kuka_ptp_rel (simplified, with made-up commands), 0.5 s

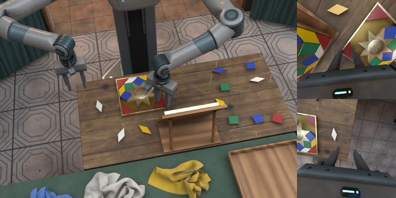R joints 94 64 -95 124 -90 87 -120, 488 -340 120, 0 0 -100, 0 -100 0, 57. L joints 87 18 -100 95 -94 79 -148, 596 25 32, 0 0 -100, -71 -70 -1, 40. Torso joints 670. Base. Camera 1609 -151 1471, -59 7 -81, 18 98 -5

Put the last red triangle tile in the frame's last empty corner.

L: PTP_REL {A1 -0.11, A2 0.17, A3 0.05, A4 0.02, A5 0.02, A6 -0.06, A7 -0.01}
L: GRIP(56.8)
